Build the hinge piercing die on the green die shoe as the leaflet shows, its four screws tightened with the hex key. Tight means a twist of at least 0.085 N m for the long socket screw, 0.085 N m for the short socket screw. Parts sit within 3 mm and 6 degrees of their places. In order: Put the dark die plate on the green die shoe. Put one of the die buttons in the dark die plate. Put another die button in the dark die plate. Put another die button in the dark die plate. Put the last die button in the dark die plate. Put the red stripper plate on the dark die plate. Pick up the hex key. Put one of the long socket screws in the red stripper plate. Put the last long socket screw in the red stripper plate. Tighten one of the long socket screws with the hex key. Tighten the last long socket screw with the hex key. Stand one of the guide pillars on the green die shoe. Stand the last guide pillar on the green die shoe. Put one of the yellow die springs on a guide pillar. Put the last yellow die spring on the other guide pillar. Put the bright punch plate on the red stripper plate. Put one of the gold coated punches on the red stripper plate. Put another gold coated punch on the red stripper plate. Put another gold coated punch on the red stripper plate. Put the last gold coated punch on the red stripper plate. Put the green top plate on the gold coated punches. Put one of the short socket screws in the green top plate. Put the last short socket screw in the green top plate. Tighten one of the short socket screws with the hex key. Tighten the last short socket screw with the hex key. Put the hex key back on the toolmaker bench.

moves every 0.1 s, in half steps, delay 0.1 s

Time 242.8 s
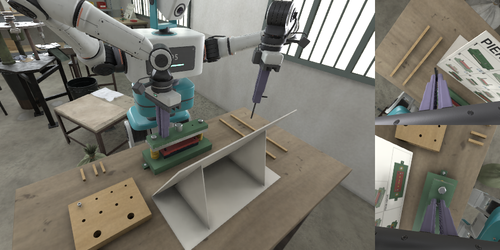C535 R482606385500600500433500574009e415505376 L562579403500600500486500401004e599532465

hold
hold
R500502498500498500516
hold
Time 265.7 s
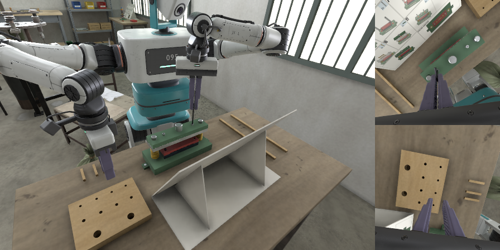C535 R446611345499600500441500581025e377535374 L508588403500600500400500508004e576534430

L500502500500618500500
L500502500502608500500e498526490
L500502500502568500500
hold
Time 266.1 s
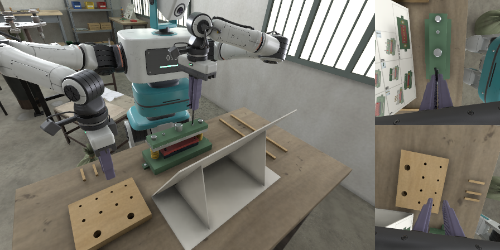C535 R446611345499600500441500581025e377535374 L508588403500600500437500578004e576540427

hold
L500502502500500500500
hold
hold
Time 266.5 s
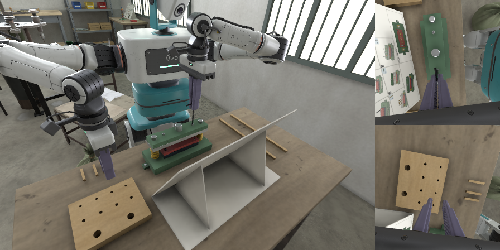C535 R446611345499600500441500581025e377535374 L508588403500600500441500581004e576540427

L500492500
L500486500502492500500
L500488502500450500500e501460514
L500494500500406500500e504444524
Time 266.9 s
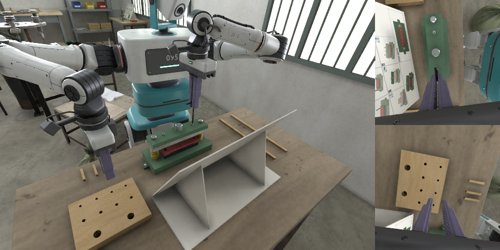C535 R446611345499600500441500581025e377535374 L508586403500600501435500576004e576539427

L500498500500386500500
L498500500500384502500e501464518
L498500500500384500500
L500498500500382500500
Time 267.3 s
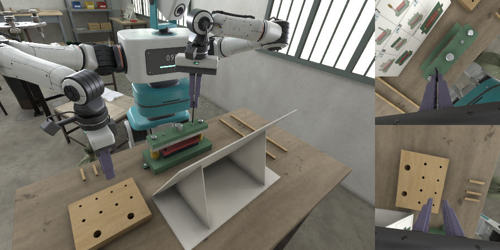C535 R446611345499600500441500581025e377535374 L507586403500600501400500502004e576529431

L498500500500382500500e497466517
L500500498500384500500
L500500498500384500500
L500500498500382500500
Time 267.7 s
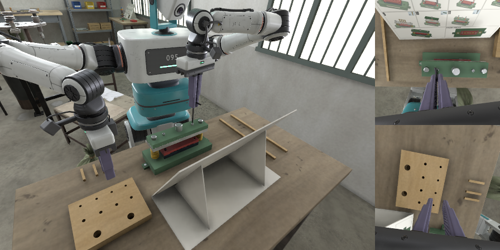C535 R446611345499600500441500581025e377535374 L507586403500600500435500424004e575522435

L500500500500382500500
L500500500500384500500e489464518
L500500500500384500500
L500498500500382500500e486462521
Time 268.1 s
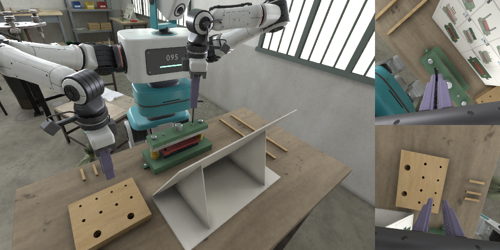C535 R446611345499600500441500581025e377535374 L507586402500600500518500402004e573516438

L500500500500382500500
L500500500500384500500e480462524
L500500500500384502500
L502498500500382502500e475460527
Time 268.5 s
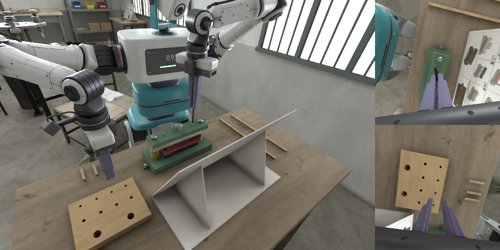C535 R446611345499600500441500581025e377535374 L507586402500600500588500452004e570507443

L502500500500382500500
L500500500500384500500e466460527
L500500500500384500500
L502498500500382500500
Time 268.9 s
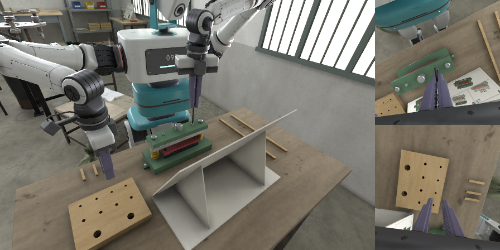C535 R446611345499600500441500581025e377535374 L508586402500600500592500538004e564499449

L502500502500382500500e488486510
L500502502500392502500e504502499
L500508500500434502500
L500512500500484500500
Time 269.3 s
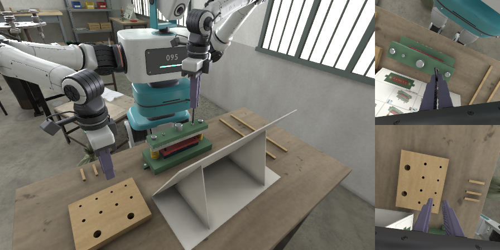C535 R446611345499600500441500581025e377535374 L508586402500600500536500593004e560495451

L498510500500544500500
L500506500500594500500
L500504500500614500500
L500504500500616500500e531540472
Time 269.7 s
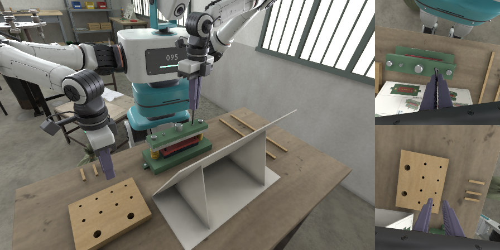C535 R446611345499600500441500581025e377535374 L508588402500600500571500570004e564499448

L500502500502616500500
L500502500502618500500e522540476
L500502500500618500500
L500502500500616500500e518538478
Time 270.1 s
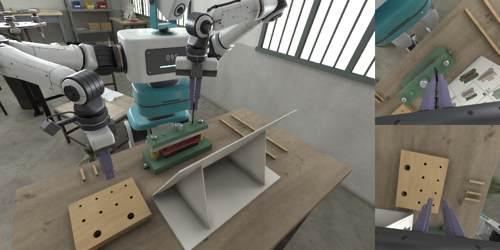C535 R446611345499600500441500581025e377535374 L507588402500600500600500500004e570508442

L500502500500616500500
L500502500500618500500
L500502500500618500500e510536480
L500502500500616500500
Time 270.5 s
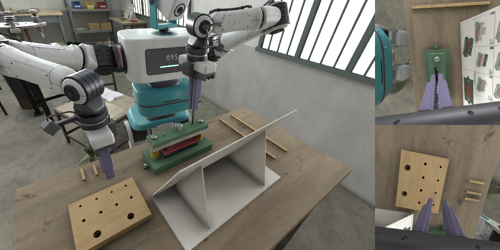C535 R446611345499600500441500581025e377535374 L507588402500600500563500422004e574517437

L500502500500616500500e507532484
L500502502500618500500e504522489
L500502502500618500500
L500502502500618500500e504528487
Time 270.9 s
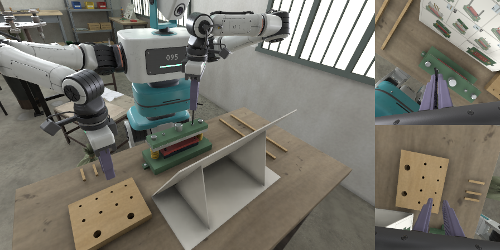C535 R446611345499600500441500581025e377535374 L507588403500600500469500405004e576523434

L500502500500616500500
L500502500500616500500
L500502502500618500500e502530487
L500502502500618500500
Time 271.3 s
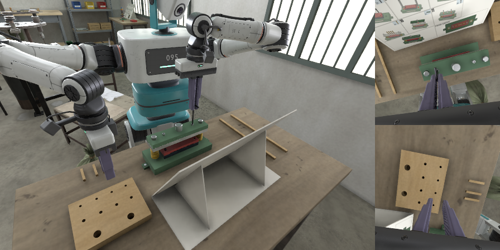C535 R446611345499600500441500581025e377535374 L507588403500600500407500464004e576530431

L500502500500618500500
L500502500500618500500e500530488
L500502500500616500500
L500502500500608500500
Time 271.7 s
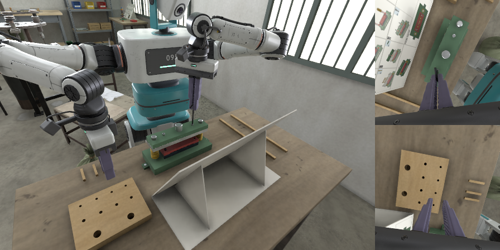C535 R446611345499600500441500581025e377535374 L508588403500600500413500550004e576537428

L500502500500568500500e499514496
L500502500502524500500
hold
L500502502500500500500
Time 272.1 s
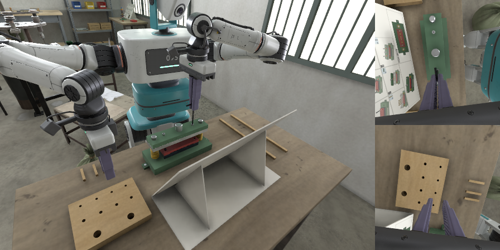C535 R446611345499600500441500581025e377535374 L508588403500600500441500581004e576540427

hold
hold
L500492500
L500486500502490500500
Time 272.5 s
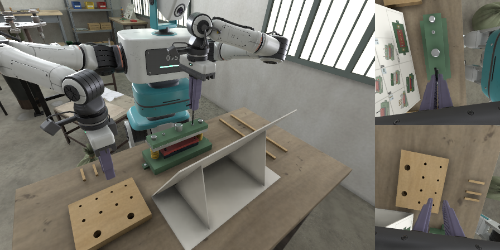C535 R446611345499600500441500581025e377535374 L508588403500600500441500581004e576540427

L500488500500450500500e501476508
L500494500500406500500e504448522
L500498502500386500500e505444526
L498500500500384500500
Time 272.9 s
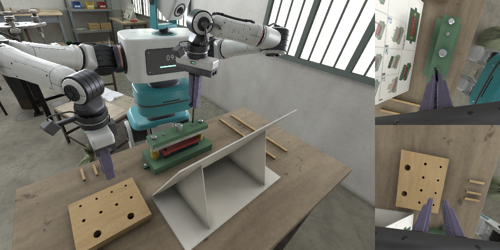C535 R446611345499600500441500581025e377535374 L508586403500600500416500554004e576534429

L498500500500384502500e499466516
L498500498500382502500
L500500500500382500500e495464517
L500500500500384500500
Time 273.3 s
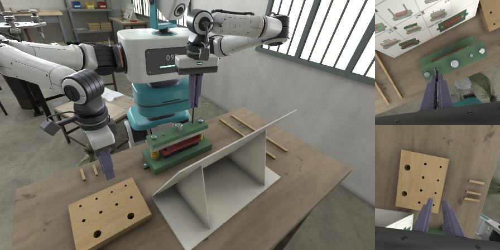C535 R446611345499600500441500581025e377535374 L507586403500600501409500459004e576526433

L500498500500384500500
L500500500500382500500
L500500498500382500500
L500500498500384500500e489466516
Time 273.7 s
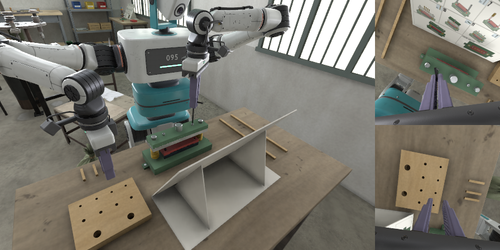C535 R446611345499600500441500581025e377535374 L507586403500600500475500403004e575519436

L500500500502384500500
L500500500500382500500e484462521
L500500498500382500500
L500498500500384500500e480462524
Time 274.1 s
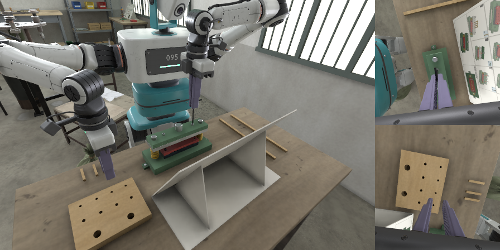C535 R446611345499600500441500581025e377535374 L507586402500600500559500419004e572511440

L500498500500384500500
L502500500500384500500e476460527
L502500500500382502500
L500500502500382502500e471460528
